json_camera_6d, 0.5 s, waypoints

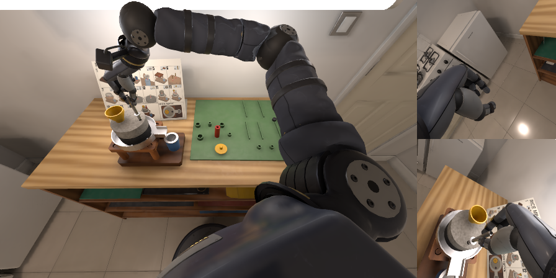R -248 -120 439, -3 61 79, -96 -23 14, 0, tips 15 37 125, 16 56 126, 6 44 63, -10 42 56, -22 41 51. L -555 333 186, 0 62 79, 88 37 -29, 10, tips 15 -29 124, 15 -64 126, 7 -44 74, -10 -40 66, -21 -40 60. Base. Head -34 52. Camera 552, 0 -62 -78
{"right": {"position": [-0.248, -0.120, 0.439], "rotation": [-0.267, 0.759, -0.593, -0.963, -0.232, 0.137], "gripper": 0.000, "thumb": [0.015, 0.037, 0.125], "index": [0.016, 0.056, 0.126], "middle": [0.006, 0.044, 0.063], "ring": [-0.010, 0.042, 0.056], "little": [-0.022, 0.041, 0.051]}, "left": {"position": [-0.555, 0.333, 0.186], "rotation": [0.467, -0.698, 0.543, 0.884, 0.365, -0.291], "gripper": 0.010, "thumb": [0.015, -0.029, 0.124], "index": [0.015, -0.064, 0.126], "middle": [0.007, -0.044, 0.074], "ring": [-0.010, -0.040, 0.066], "little": [-0.021, -0.040, 0.060]}, "base": [0.000, 0.000, 0.000], "head": [-0.589, 0.900]}

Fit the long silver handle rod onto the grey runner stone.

{"right": {"position": [-0.247, -0.115, 0.448], "rotation": [-0.268, 0.754, -0.600, -0.963, -0.235, 0.134], "gripper": 0.000, "thumb": [0.017, 0.051, 0.120], "index": [0.018, 0.042, 0.121], "middle": [0.006, 0.044, 0.063], "ring": [-0.010, 0.042, 0.056], "little": [-0.021, 0.041, 0.051]}, "left": {"position": [-0.555, 0.333, 0.186], "rotation": [0.467, -0.697, 0.544, 0.884, 0.365, -0.291], "gripper": 0.010, "thumb": [0.015, -0.029, 0.124], "index": [0.016, -0.064, 0.126], "middle": [0.007, -0.044, 0.074], "ring": [-0.010, -0.040, 0.066], "little": [-0.021, -0.040, 0.059]}, "base": [0.000, 0.000, 0.000], "head": [-0.589, 0.899]}
